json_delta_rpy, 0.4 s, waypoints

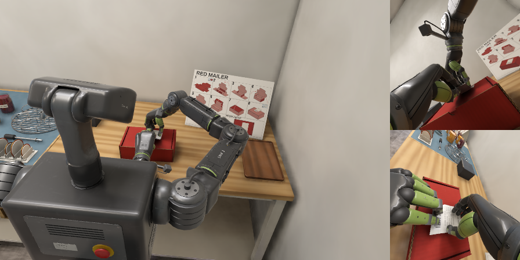R 560 -36 918, 0 1 -100, 43 90 1, 35, tips 15 22 124, 21 71 125, 4 71 125, -13 73 122, -27 75 109. L 499 -39 928, 87 4 -49, -49 -1 -87, 0, tips 15 -41 124, 22 -51 126, 4 -52 124, -12 -47 120, -28 -49 109. Base. Camera -355 -233 1587, 82 1 -57, 7 -100 7

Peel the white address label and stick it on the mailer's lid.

{"right": {"position": {"x": 0.3, "y": 0.3, "z": -17.2}, "rotation": {"roll": 0.0, "pitch": -0.1, "yaw": 0.0}, "thumb": {"thumb_x": 0.1, "thumb_y": -0.3, "thumb_z": 0.1}, "index": {"index_x": 0.0, "index_y": -0.1, "index_z": -0.1}, "middle": {"middle_x": 0.0, "middle_y": 0.2, "middle_z": 0.1}, "ring": {"ring_x": 0.0, "ring_y": -0.1, "ring_z": 0.0}, "little": {"little_x": 0.0, "little_y": -0.8, "little_z": 0.0}}, "left": {"position": {"x": -2.5, "y": -0.1, "z": -9.0}, "rotation": {"roll": -0.4, "pitch": 0.1, "yaw": -0.4}, "thumb": {"thumb_x": -0.3, "thumb_y": -10.0, "thumb_z": -3.5}, "index": {"index_x": -1.7, "index_y": 7.4, "index_z": -3.0}, "middle": {"middle_x": 0.4, "middle_y": 4.7, "middle_z": -2.6}, "ring": {"ring_x": 0.0, "ring_y": 0.7, "ring_z": -0.1}, "little": {"little_x": 0.0, "little_y": 0.1, "little_z": 0.0}}, "base": {"forward": -0.1, "left": 0.0, "turn_left": 0.0}}
